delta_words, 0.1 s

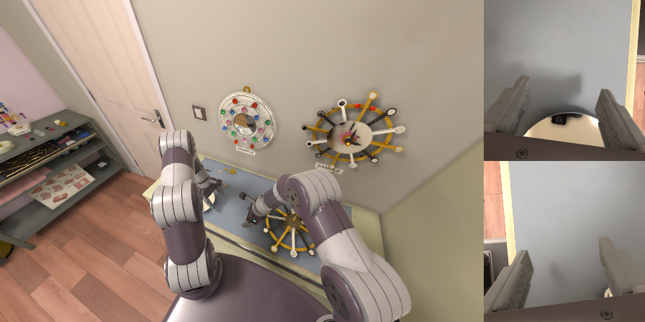R 29 730 353, -35 92 16, 33 -4 94, 75. L -128 731 446, 36 92 -16, -52 5 -85, 75. Base. Camera 1610, 0 71 71, 100 0 0

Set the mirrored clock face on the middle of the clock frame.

R left 20 away 13 tipnear 1 cw 5 tipleft 2 L left 33 away 1 tipnear 3 ccw 5 B500500500
